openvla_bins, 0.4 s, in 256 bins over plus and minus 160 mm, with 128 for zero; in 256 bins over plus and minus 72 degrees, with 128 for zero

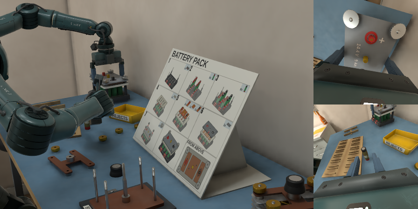R -213 28 1357, -28 14 95, 95 -11 30, 36. L -196 -96 1743, 5 96 29, 88 -18 43, 106. Base. Camera 485, -5 -95 -29

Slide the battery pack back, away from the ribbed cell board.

128 128 128 128 128 128 84 129 134 131 128 128 128 255 128 128 128
